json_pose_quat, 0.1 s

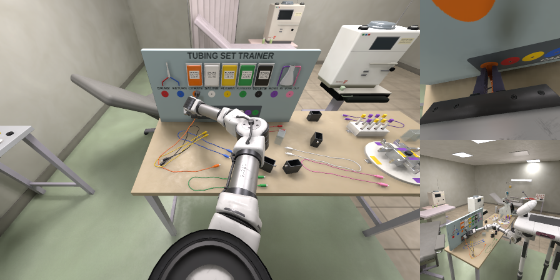R 1024 87 84, 72 1 -70, 1 -100 -1, 11. Base. Head 0 45. Camera 251 0 627, 71 0 -71, 0 -100 0
{"arm": {"position": [1.024, 0.087, 0.084], "rotation": [0.005, -0.921, -0.004, -0.388], "gripper": 0.011}, "base": [0.000, 0.000, 0.000], "head": [0.001, 0.786]}

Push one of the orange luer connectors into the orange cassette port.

{"arm": {"rotation": [0.006, -0.920, -0.006, -0.392], "gripper": 0.000}, "head": [0.003, 0.786]}
